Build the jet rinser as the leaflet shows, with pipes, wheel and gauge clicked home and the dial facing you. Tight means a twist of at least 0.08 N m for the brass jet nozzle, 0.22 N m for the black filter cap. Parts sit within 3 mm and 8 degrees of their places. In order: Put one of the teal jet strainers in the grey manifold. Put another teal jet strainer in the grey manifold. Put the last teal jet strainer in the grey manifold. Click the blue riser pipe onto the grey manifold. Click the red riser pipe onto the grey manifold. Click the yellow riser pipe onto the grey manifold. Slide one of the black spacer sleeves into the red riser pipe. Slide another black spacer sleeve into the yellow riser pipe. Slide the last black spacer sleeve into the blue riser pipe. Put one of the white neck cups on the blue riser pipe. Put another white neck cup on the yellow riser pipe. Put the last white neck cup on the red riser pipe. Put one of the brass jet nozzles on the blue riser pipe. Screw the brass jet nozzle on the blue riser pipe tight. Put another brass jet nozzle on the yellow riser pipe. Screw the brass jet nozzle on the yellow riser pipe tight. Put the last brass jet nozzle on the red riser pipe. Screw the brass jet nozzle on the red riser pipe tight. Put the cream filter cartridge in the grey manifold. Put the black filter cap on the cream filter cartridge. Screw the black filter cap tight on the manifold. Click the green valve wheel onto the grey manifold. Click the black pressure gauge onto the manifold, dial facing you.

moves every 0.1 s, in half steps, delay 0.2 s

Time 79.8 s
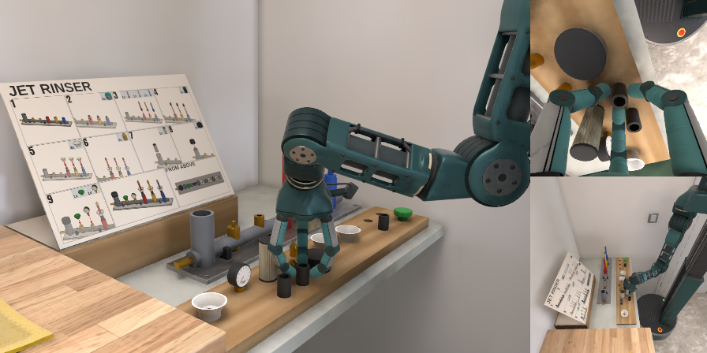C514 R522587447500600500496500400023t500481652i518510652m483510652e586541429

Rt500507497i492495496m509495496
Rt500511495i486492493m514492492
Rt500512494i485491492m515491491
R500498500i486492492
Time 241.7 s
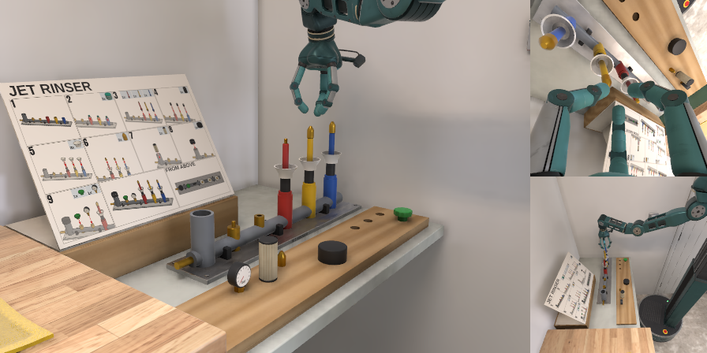C514 R534531539489597476461474412028t500477653i519511652m481511652e568475481

hold
hold
hold
R495500478502500499500
R487506456504500499500
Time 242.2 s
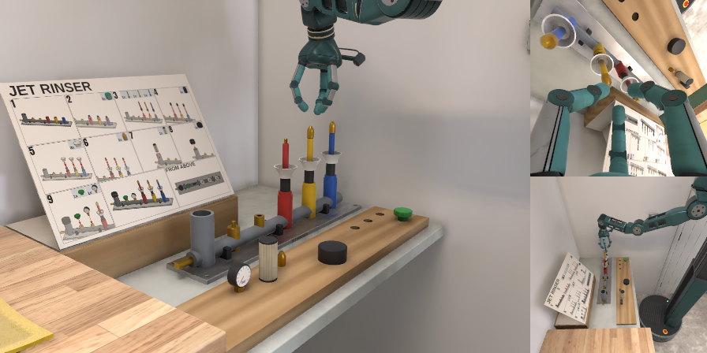C514 R534531539489597476461474412028t500477653i519511652m481511652e568475481

R479524429506498498500
R475540411507498496500
R475552401509498495500
R475556401509498495500
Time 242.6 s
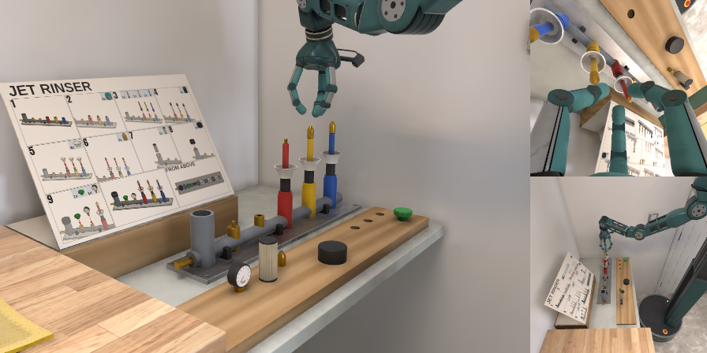C514 R531533529491597479461477411028t500477653i519511652m481511652e567488470

R474558404507498496500
R474560407507498496500
R475562408507498496500
R475562408507498496500
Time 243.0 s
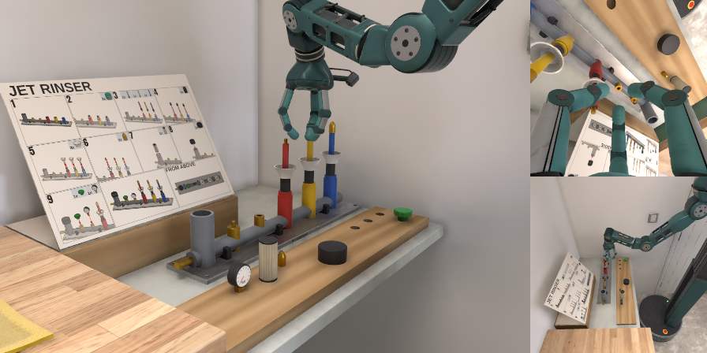C514 R526545509494599486462484409028t500477653i519511652m481511652e569501454

R474564407507498496500
R474566407507498496500
R475566411507498496500
R476568413507498496500
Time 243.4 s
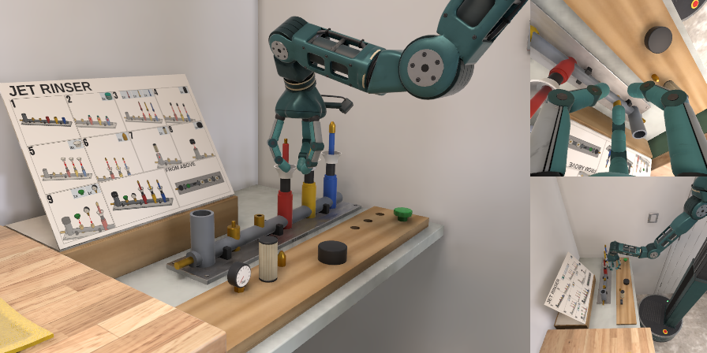C514 R521558490497600492462491408028t500477653i519511652m481511652e570507441

R476570413509498498500
R477570417509498498500
R483562436506498498500
R489548459
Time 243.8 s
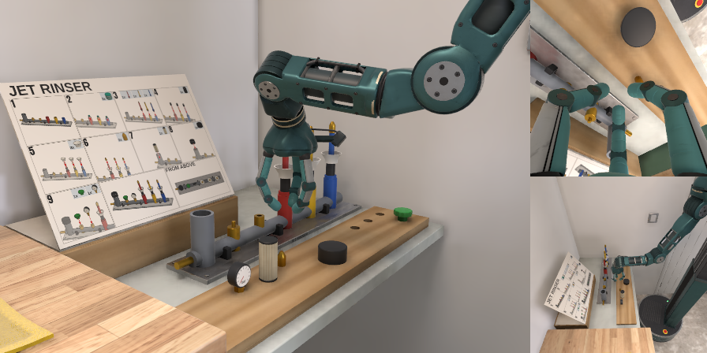C514 R516572472499600498464498407028t500477653i519511652m481511652e571510431

R495528481500500500500
R498510494
hold
hold
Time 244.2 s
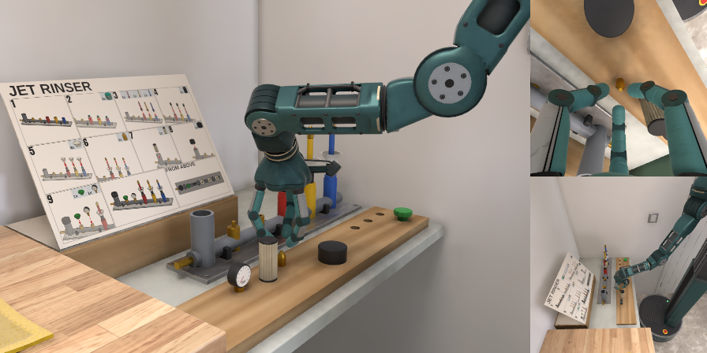C514 R514580465500600500464500407028t500477653i519511652m481511652e569509429

hold
R502520499
R502538496
R500540497
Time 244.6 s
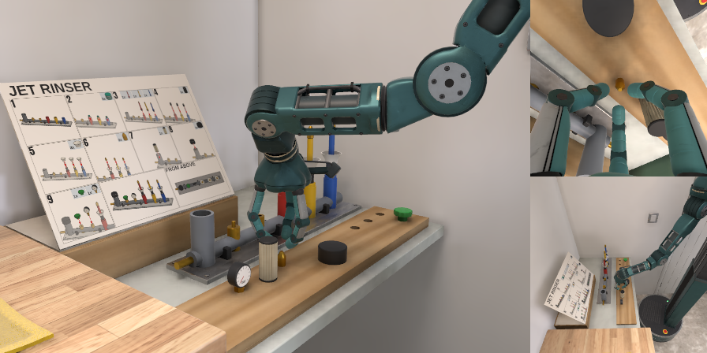C514 R514581465500600500464500407028t500477653i519511652m481511652e569509429

R500530500
R500520500
R500516500
hold
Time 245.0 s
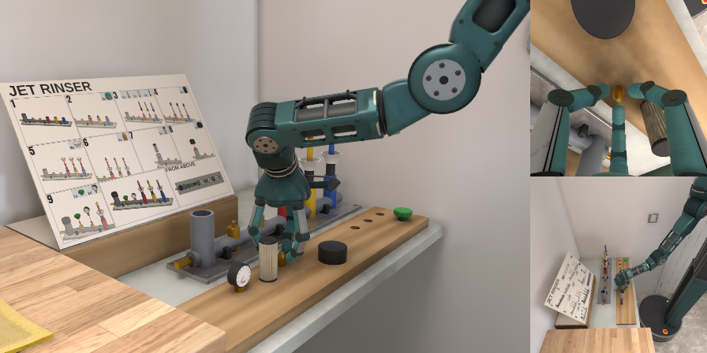C514 R514587464500600500464500407028t500477653i519511652m481511652e567508430

hold
hold
hold
hold
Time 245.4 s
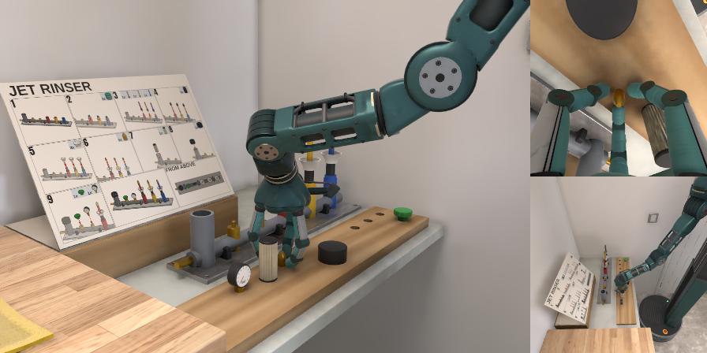C514 R514589464500600500464500407028t500477653i519511652m481511652e566508430

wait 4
Rt500505500i496498501m503498501
hold
Rt500506500i496497500m504498500
Rt500505500i495497500m505497500
R498500501t500509496i488493494m512493494
Rt500502500i498499500m502499500
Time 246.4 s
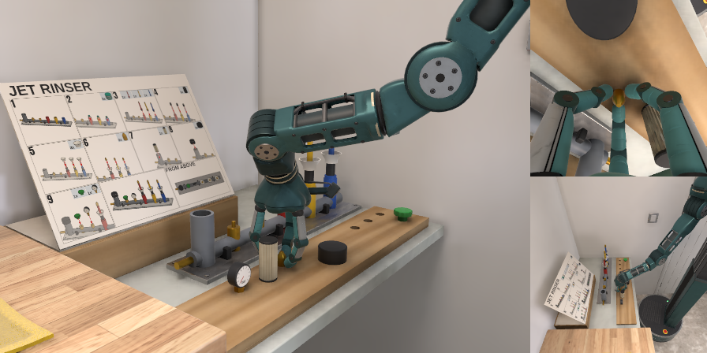C514 R514589464500600500464500407017t500484653i515509653m485509653e566508430

R500496500m501499500
R501488502i499499500m501499500
R500474500t500505497i492495496m508496496
R500462500t500509495i488493493m511494493
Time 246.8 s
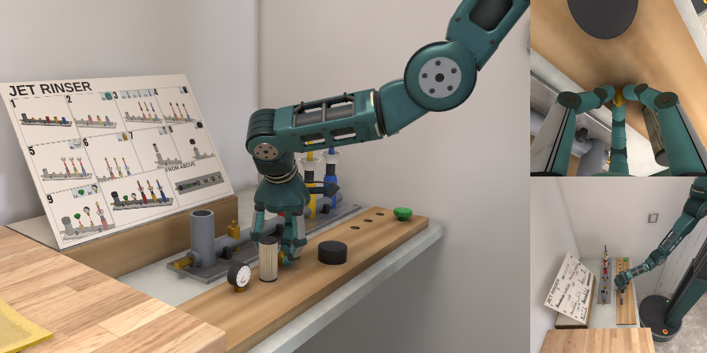C514 R514589465500600500464500407014t500485653i513508653m486508653e567508430

R502466499t500506497i492495496m508495496
R502482499t500504498i494496497m506497497
Rt500506497i491495495m509495496
R500500500m509495495
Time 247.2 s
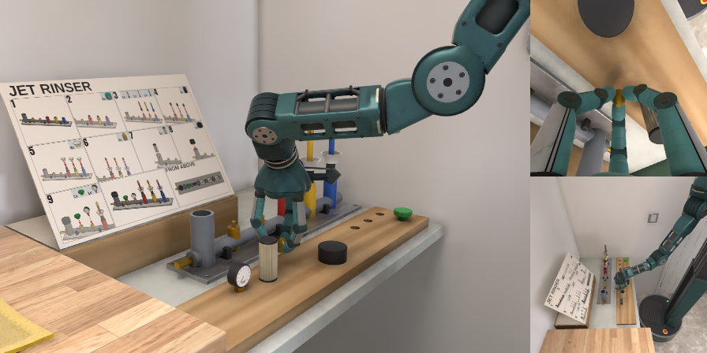C514 R514583465500600500464500407011t500486652i512507652m487507652e569509429

hold
R501488507500496500500
R501468520500492500500t500507497i490494495m510494495
R502446540502484499500i490494494
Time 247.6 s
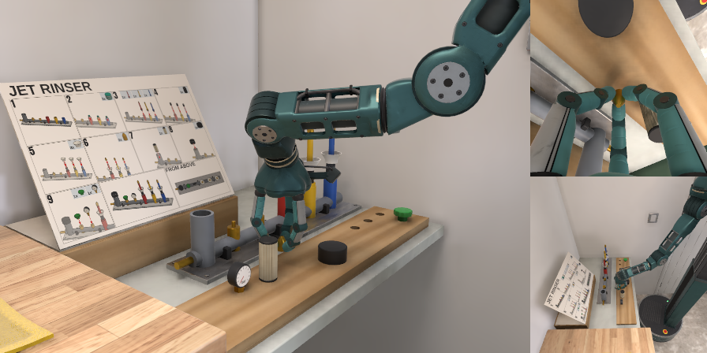C514 R514582465500600500465500406011t500486652i512507652m488507652e569509429

R503432560502474499500
R504426573502466499500
R504426580503464500500
R506428581503464500500i491495495m509495495
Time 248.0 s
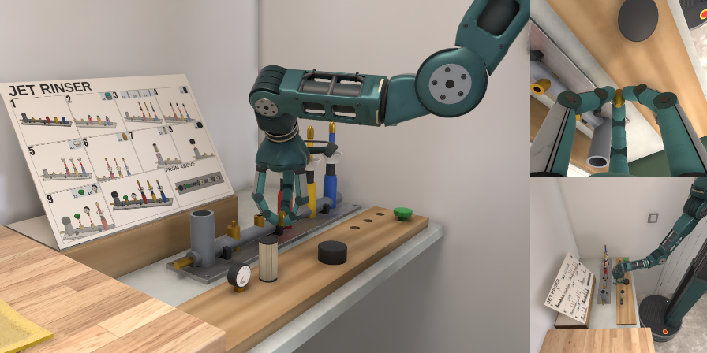C514 R514571474501600500478500403011t500486652i512507652m488507652e571510431

R505428584503462500500
R504430583503462500500
R504434583503462500500
R505436584502462499500
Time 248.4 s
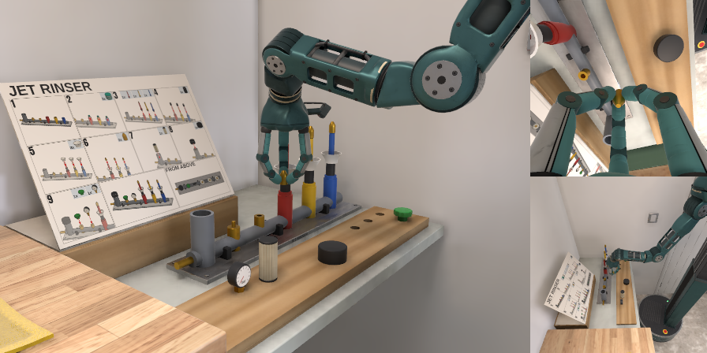C514 R515555493500600502507502400011t500487652i512507652m488507652e572508439

R505438584503462500500
R504442583503462500500
R504446583503462500500
R505460574503468500500
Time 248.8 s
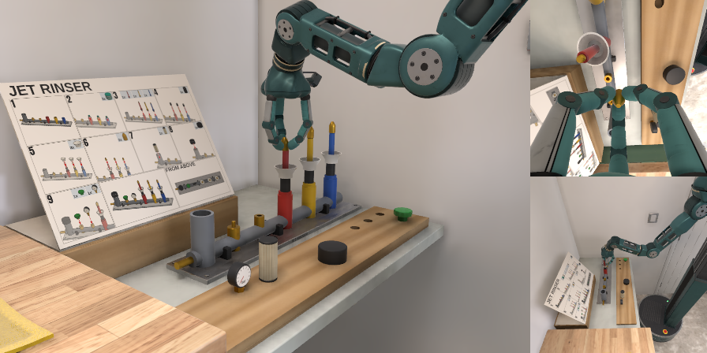C514 R516542510499600503533503406011t500487652i512507652m488507652e570504450

R505478559503474500500
R504498536501484502500
R500508516501492502500
R500512500
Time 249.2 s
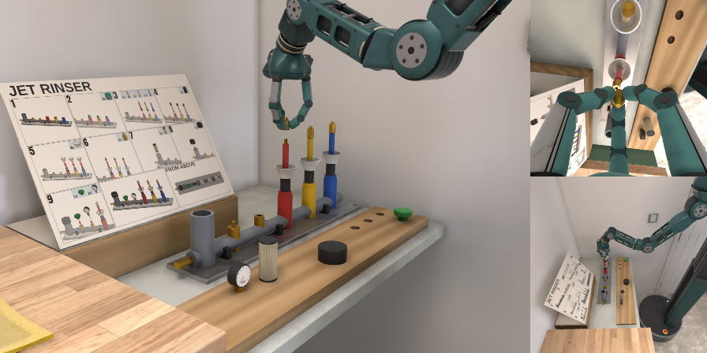C514 R517537522498600504550505414011t500487652i512507652m488507652e570499458

hold
R500502497
hold
hold
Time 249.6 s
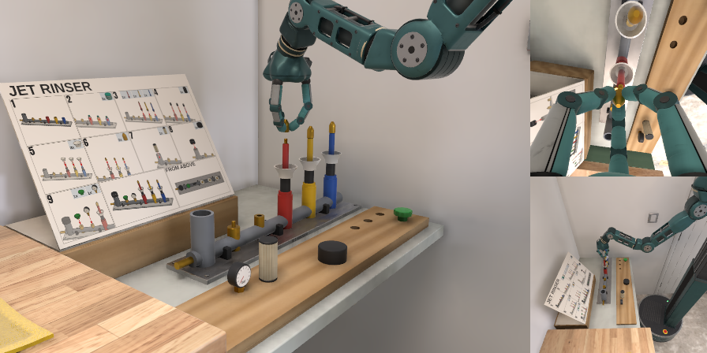C514 R517538522498600505551505414011t500487652i512507652m488507652e570499458

R502510499
R502518499
R502518499
R500512500
R500512500
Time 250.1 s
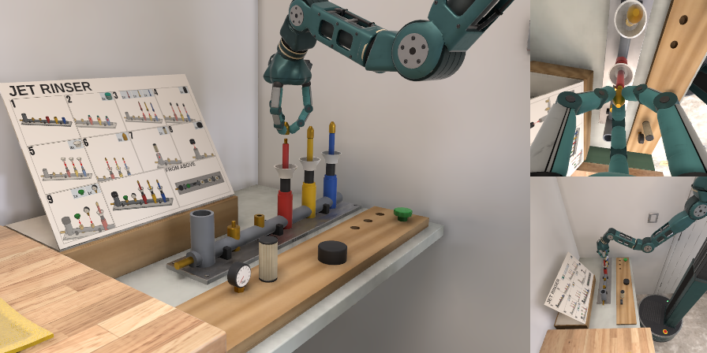C514 R517541522498600505551505414011t500487652i512507652m488507652e570500457

R500512500
R500512500
R500510500
hold
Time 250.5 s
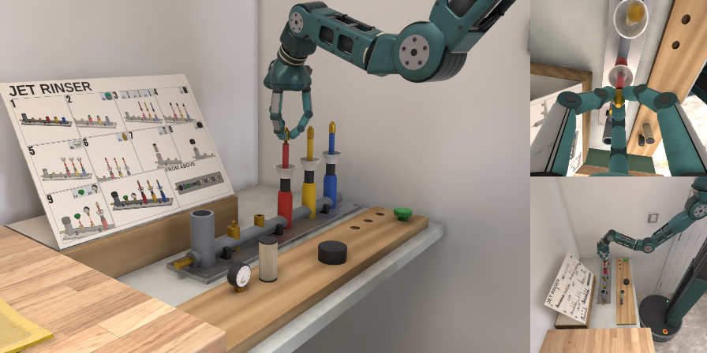C514 R517543522498600505551505414011t500487652i512507652m488507652e571500457

R500502500500506500500
R500504500499540498500
R500504500499578498500
R500504500499600498500i490494495m510494495
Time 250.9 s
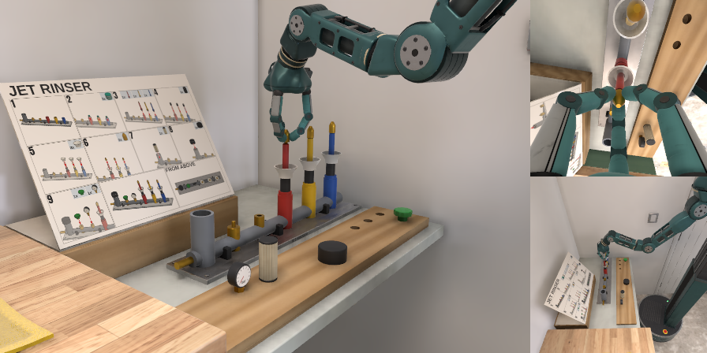C514 R517544522498600505548505412011t500487652i512507652m488507652e570500457

R500504500500606500500
R498504501500606500500
R498504501502602499500
R500502503500580497500
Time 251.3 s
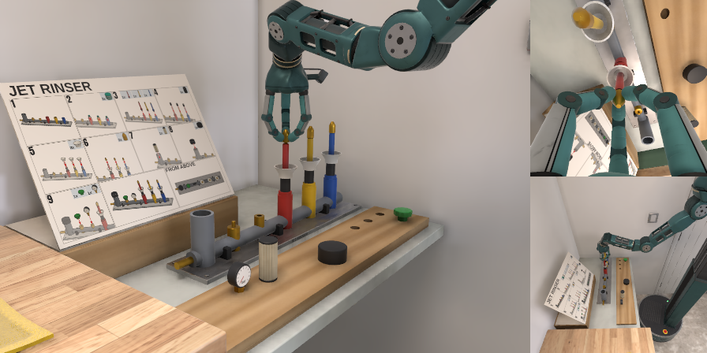C514 R517544522501600504492504400011t500487652i512507652m488507652e563495458

R501502502500554497500
R501502502500540500500
R498504501500538500500
R500504503500538500500
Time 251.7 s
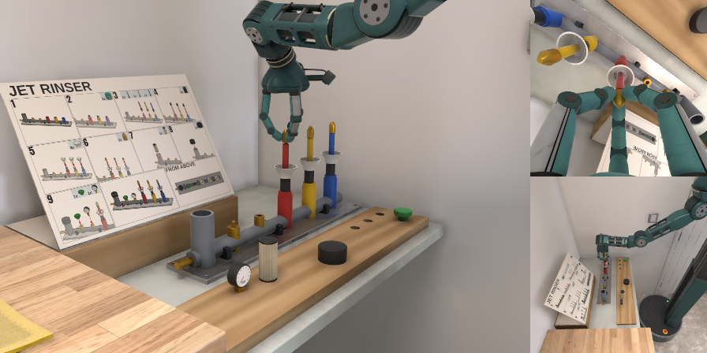C514 R517544522503600503437505422011t500487652i512507652m488507652e553481464

R501502502500532500500i491495495m509495496
R501502502500518500500
hold
hold
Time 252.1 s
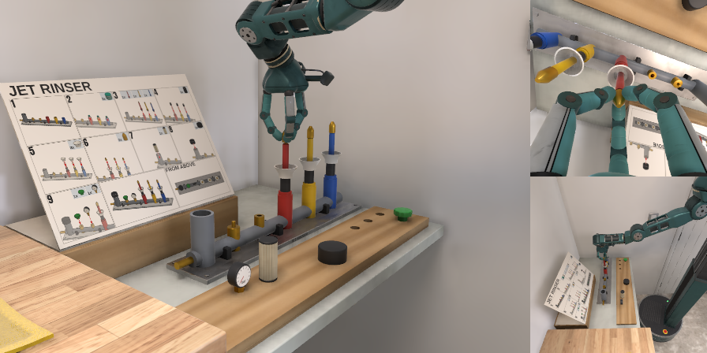C514 R517544522504600503421505439011t500487652i512507652m488507652e549470468

Rt500506497m508495496
Rt500504498i495497497m505497497
Rt500501500i499499500m501499500
Rt500499500i501500500m499500500
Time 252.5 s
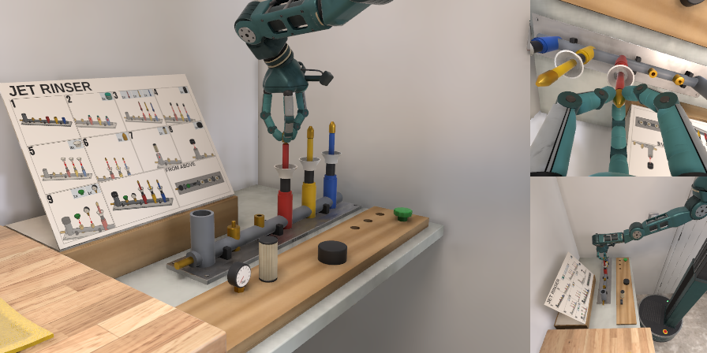C514 R517544522504600503420505440011t500487652i512507652m488507652e549470468

R500504500499498498500t500498500i501501500m499501500
R498504501497492500500t500498500i502501500m498501500
R498500501495480504500t500497500i502501500m498501500
R501498502495470507500t500494500i505503500m495503500
R506498500494466508500i506503500
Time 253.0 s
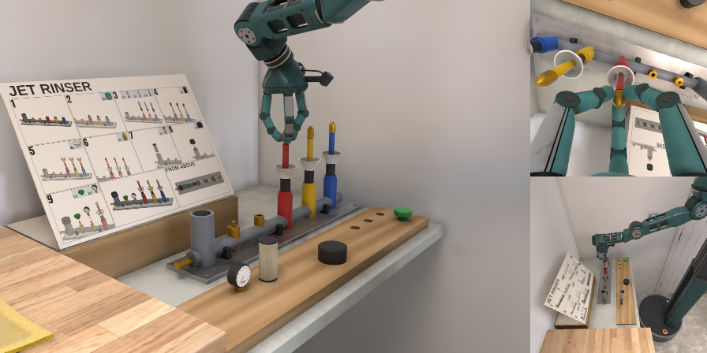C514 R517544522504600502421505438015t500485652i514508652m486508652e548469469

R504498502494466508500t500496500i504502500
R501498502494464508500
R500500503492448506500
R498500501490422506500
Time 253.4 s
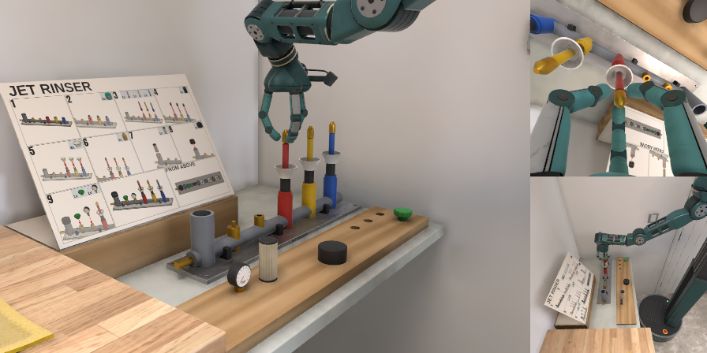C514 R517544522499600497439497421027t500479652i520511652m482511652e556483465

R498502501485404504500
R500500503484396503500
R500500503484396500500
R498500501487396497500
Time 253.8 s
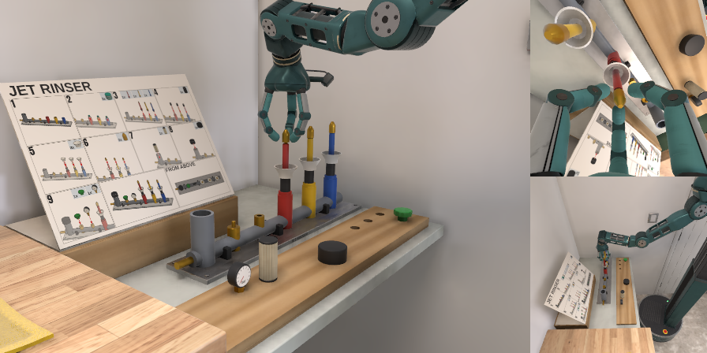C514 R517544522499599488491488401027t500478652i520511652m481511652e562488465

R497500503490422498500
R498500501496462498500
hold
R500500497500498500500
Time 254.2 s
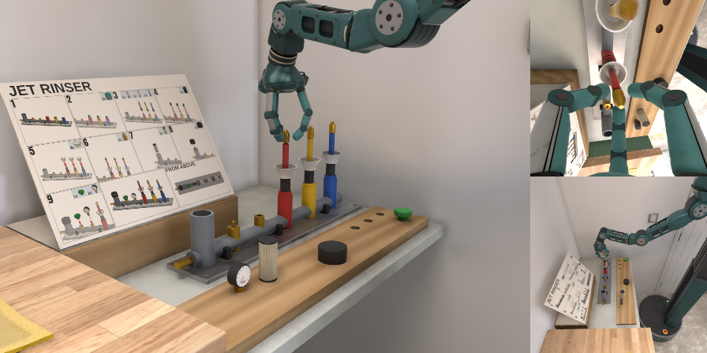C514 R517544523510598482549479415027t500478652i520511652m481511652e563486468

hold
hold
Rt500504500i496498500m504498500
R500500500500502500500
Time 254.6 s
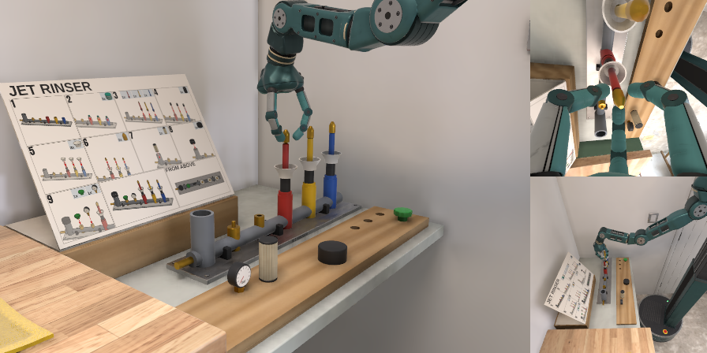C514 R517544522511598482550479416027t500478652i520511652m481511652e563486468

R500500500t500504500i496498500m504498500
R500500500500502500500t500504500i496498500m504498500
R500500500500502500500t500504500i496498500m504498500
R500500500500502500500t500504498i493496497m506496497
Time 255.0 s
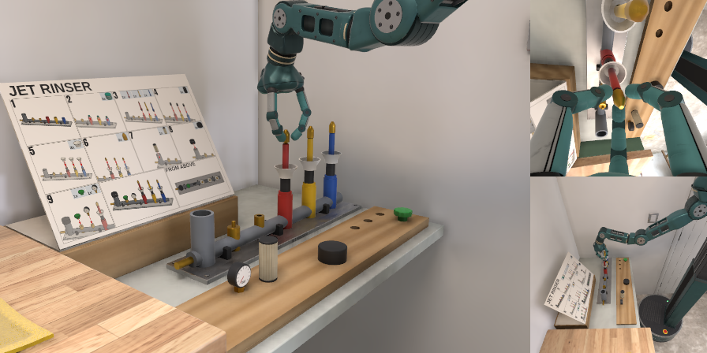C514 R517544522511598482550479416019t500482652i516509652m485509652e563486468

R500500500500502500500t500515492i480489487m520489487
R501500502500504500500t500516491i479488486m521488485
R501498502500526500500i480488486m521488485
R503498500500564500500t500517491i477487484m524486483
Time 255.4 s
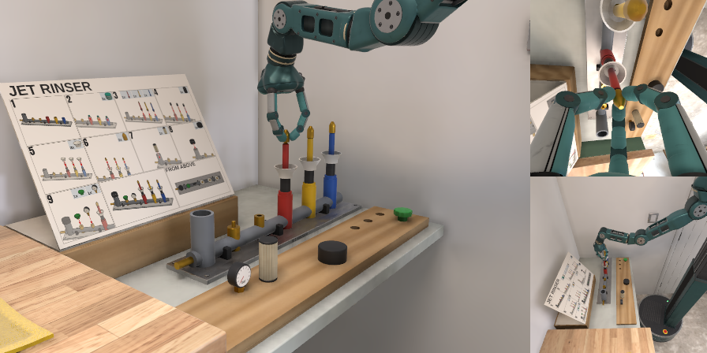C514 R517544522510598482548479415010t500487650i511507651m488507651e563486468

R503498500500592500500t500517490m525485482
R503496500500604500500
R503496500500608500500t500519488i474485480m528484478
R503496500500608500500t500522486i472484477m531482475
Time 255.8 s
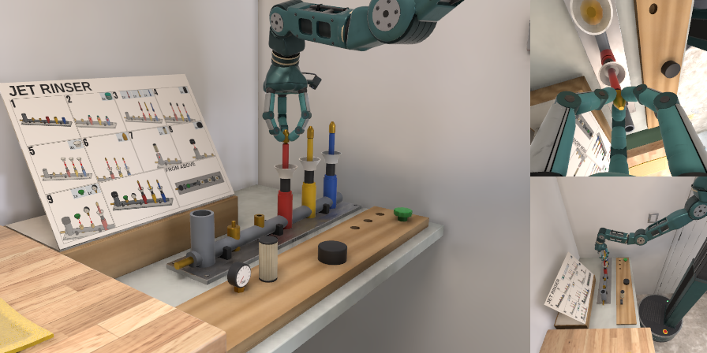C514 R517544522499598479496479402009t500488650i511506651m488507651e561485468

R503496500500610500500t500524484i469482473m534480471
R502496499500610500500t500525484i468482472m535480470
R502496499500610500500t500525483i467482471m535480468
R502496499500608500500
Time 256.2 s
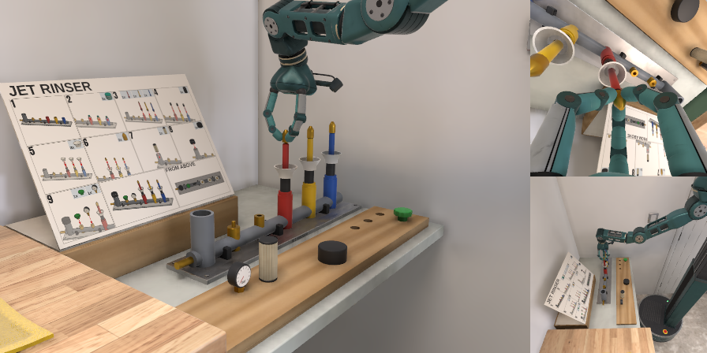C514 R517544522485598486429479433008t500488650i511506651m488507651e558480470

R500496497500608500500
R500496497498610501500i467482471
R499496498498608501500
R499496498498608501500
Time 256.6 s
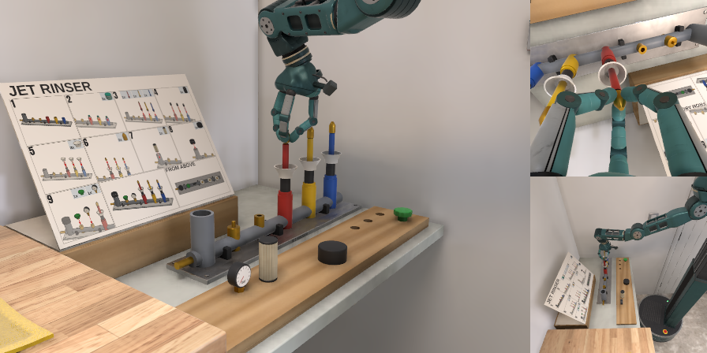C514 R517544522480598499403480490008t500489650i511506651m488507651e556475472

R500496500498582501500
R501496502498544501500
hold
Ri467482470m536479467
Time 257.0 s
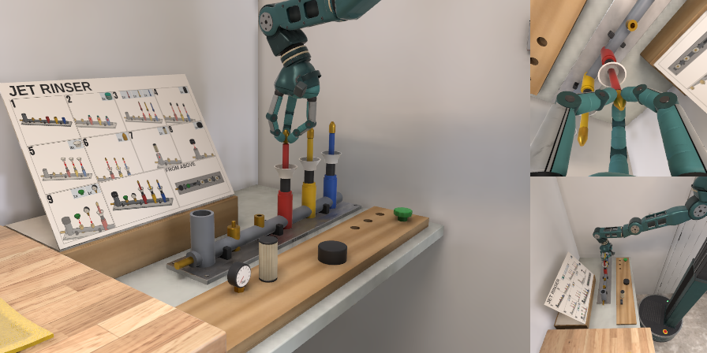C514 R517544521483598511417480552008t500489650i511506651m488507651e555465477

Rt500524484i468483472m534480469
Rt500512494i483491489m519489488
R503496503501498502500t500499500i499500500m501500500
Ri501500500m499500500
R501498502500496503500t500499500i501500500m499501500
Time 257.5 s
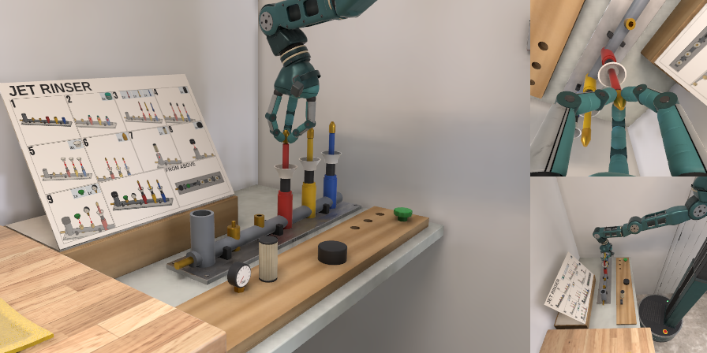C514 R517544522483598511417480552010t500487650i512507651m488507652e555466477

R500498503498472501500t500499499i500500499m499501499
R500500506498434501500t500497500i501501499m498501500
R498500504500404500500t500493501i504502499m495503500
R500502503500394500500t500492502i505503500
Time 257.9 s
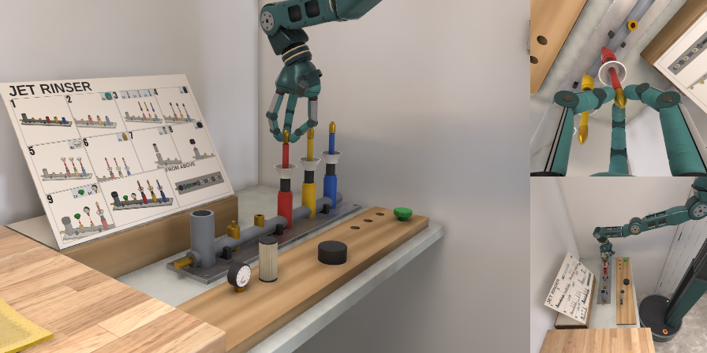C514 R517544522480598507408479534016t500485650i515509652m486508651e555466476

R501500502500392500500t500495502i505503501
R500500503500392500500i503502501m498501501
R498500501500390500500t500499501
R497500503500390500500
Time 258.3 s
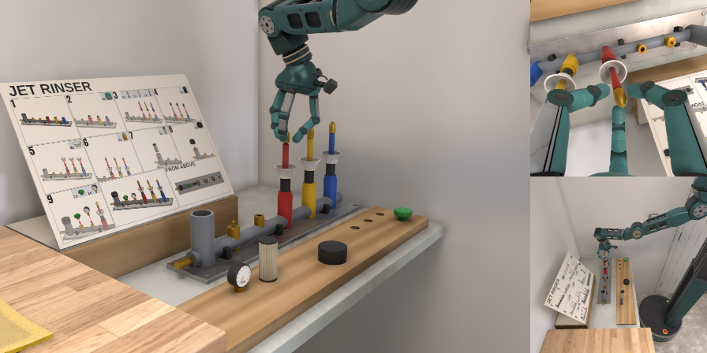C514 R517544522481598492410479462028t500478652i520512652m481511652e557475472

R497502500500390500500
R497500500501392502500
R497500500501392502500
R498500501500392500500
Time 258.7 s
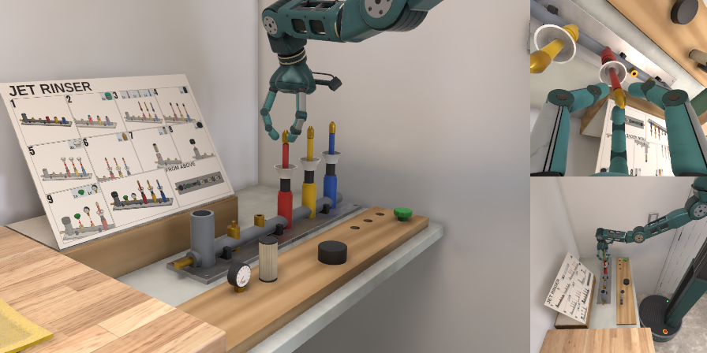C514 R517544522490598481453479414029t500477653i520512652m480511653e559480470

R497500500500392500500
R497500500500392500500
R498500501501418502500
R500500500501460502500
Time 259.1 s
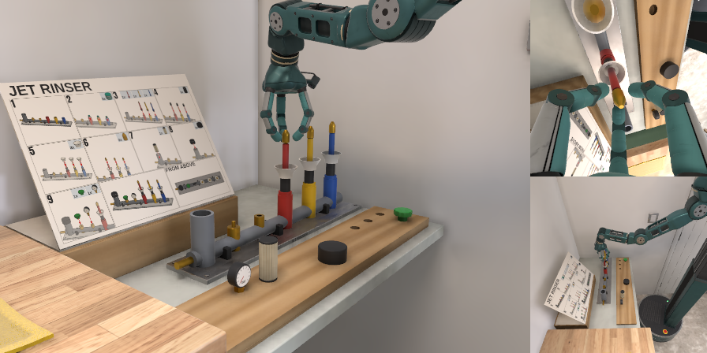C514 R517544522508598480534479408029t500477653i520512652m481511653e562485468

hold
R502500499500498500500
hold
hold
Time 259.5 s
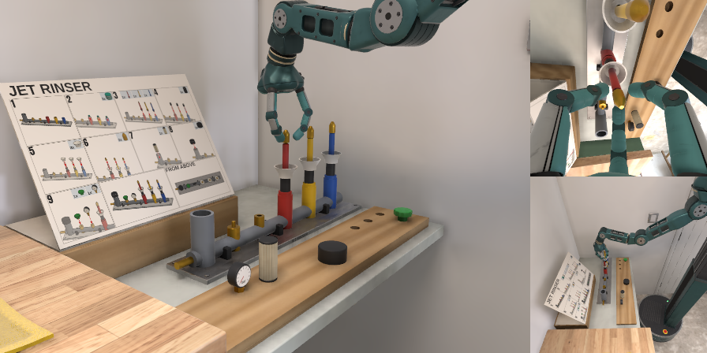C514 R517544522511598482550479416029t500477653i520512652m481511653e563486468

Rt500501500m501499500
R500500500500502500500t500506500i495497500m505497500
Ri492495500
R500500500500502500500t500506500i496498500m505497500
R500500500500502500500t500505500i496497500m504498500
R500500500500502500500t500505498i495497498m506496497
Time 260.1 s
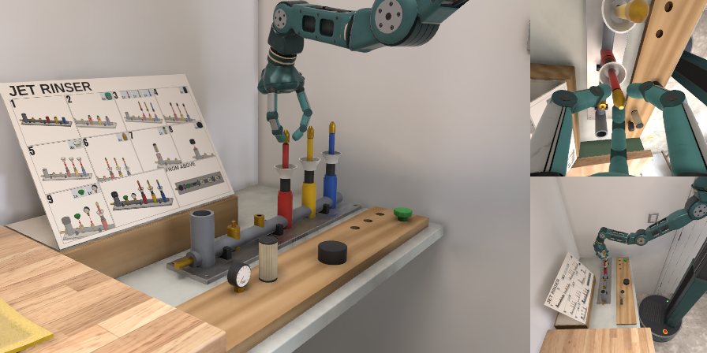C514 R517544522510598482550479416019t500482653i515509652m484509653e563486468

R500500500500502500500t500512494i485491492m516491491
Rt500512493i486492491m516491490
R500498500500508500500t500510495i488493493m514492492
R503498500500542500500i487493492m514492492
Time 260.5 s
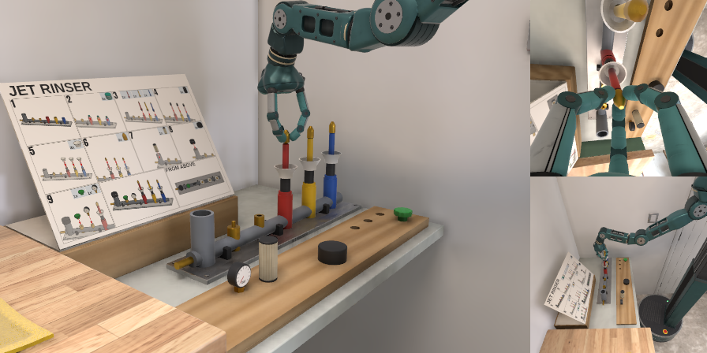C514 R517544522510598482548479415011t500487652i512507652m487507652e563486468

R504498502500578500500t500510495i486492492m515491491
R504498502500600500500t500511494i486492491
R504498499500606500500i485491491m516490490
R504498499500608500500t500513493i483490489m519489488
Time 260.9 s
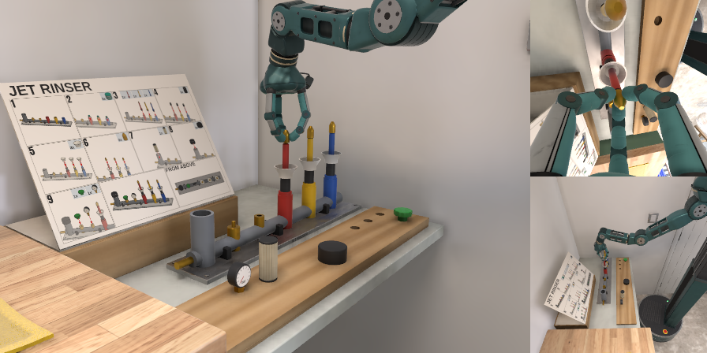C514 R517544522503598479516479403010t500487651i512507651m488507652e562485468

R504498499499608498500t500515491i480488486m521488485
R503498497499608498500t500516491i479488485m522487484
R503496497500608500500
R503496497500610500500t500517490i476486483m524486483
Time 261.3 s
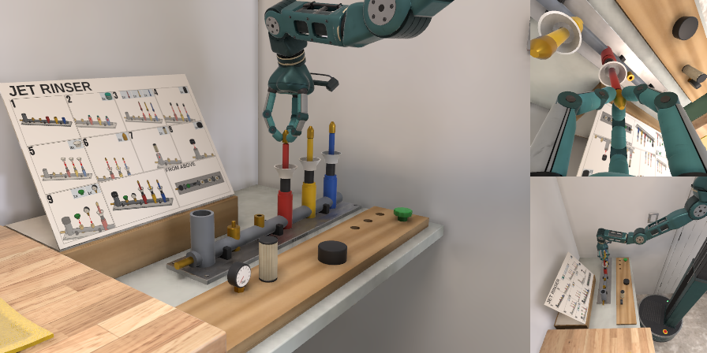C514 R517544522490598482453479414010t500488651i512507651m488507652e560482469

R502496496500608500500t500518489i475486482m525486482
R500496497500608500500
R500496497500608500500
R500496497498608501500i475485481
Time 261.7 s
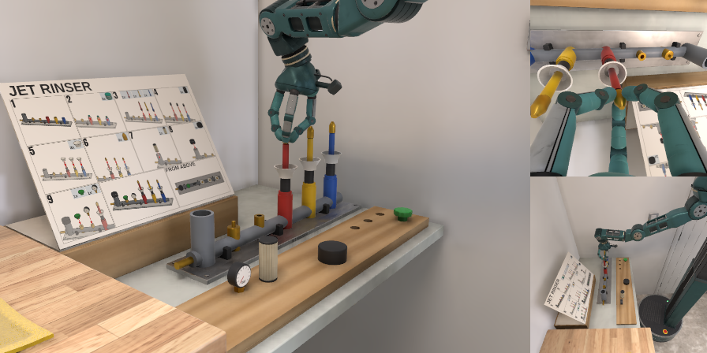C514 R517545522480598496404479480009t500488651i512507651m488507651e556474473

R500496497500602500500t500519489m525486481
R502496499500568500500t500516491i477487483m523487484
R500496500t500514492i479488485m520488486
Rt500512494i481489488m518490489
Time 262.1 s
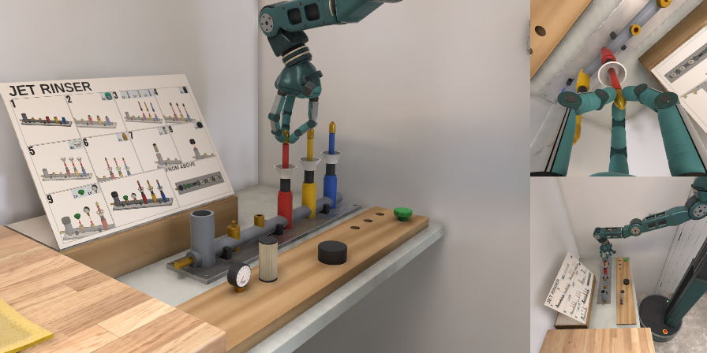C514 R517545522481598509412479542009t500488651i512507651m489507651e555467476

hold
Rm518490488
hold
Rt500512494i482490488m517490489
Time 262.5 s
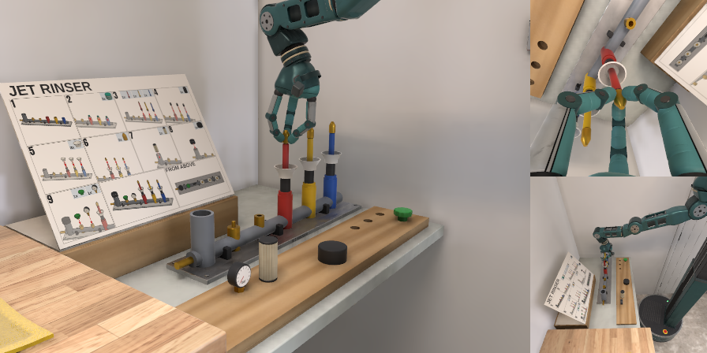C514 R517544522483598511417479552010t500487651i512507651m488507652e555466477

R500494503t500511494
Ri483490489m516491490
hold
Rt500513493i481489487m518490488
Rt500515492i479488485m521489486
